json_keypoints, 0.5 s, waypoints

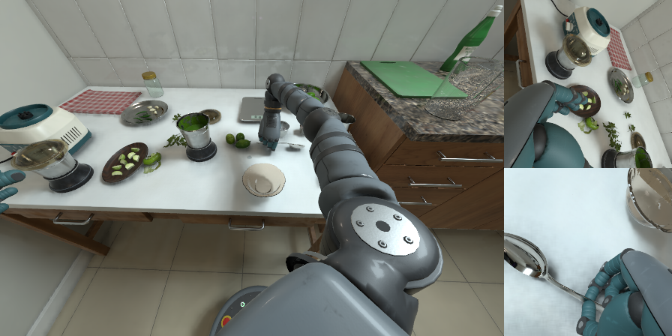R 426 -463 762, 15 -19 -97, -60 76 -24, 0, tips 18 40 105, 19 52 106, 6 44 63, -10 42 57, -22 41 51. L 442 99 1032, 40 -89 -23, -81 -46 36, 96, tips 15 12 123, 21 -106 124, 4 -106 125, -13 -107 122, -28 -104 102. Camera 111 -54 1212, 48 -45 -76, -68 -73 0
{"right": {"points": [408.1, -439.9, 878.8, 432.3, -470.3, 764.9, 420.2, -455.1, 760.0], "thumb": [17.5, 40.1, 104.6], "index": [19.3, 52.2, 106.0], "middle": [6.5, 44.4, 62.9], "ring": [-9.6, 41.5, 56.9], "little": [-21.8, 41.4, 51.3]}, "left": {"points": [394.3, 205.4, 1059.9, 395.0, 72.3, 1053.3, 489.1, 125.5, 1011.2], "thumb": [15.0, 12.0, 123.1], "index": [21.1, -105.6, 124.2], "middle": [3.9, -106.2, 125.3], "ring": [-12.6, -106.9, 121.5], "little": [-28.2, -104.4, 102.2]}}

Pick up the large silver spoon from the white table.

{"right": {"points": [409.2, -413.1, 946.7, 445.6, -441.3, 835.4, 433.5, -426.5, 829.5], "thumb": [20.4, 54.0, 96.5], "index": [22.3, 40.1, 98.9], "middle": [6.5, 44.6, 62.6], "ring": [-10.6, 42.1, 56.2], "little": [-21.2, 40.7, 51.7]}, "left": {"points": [393.1, 206.1, 1059.9, 393.9, 73.0, 1053.4, 488.1, 126.1, 1011.5]}}
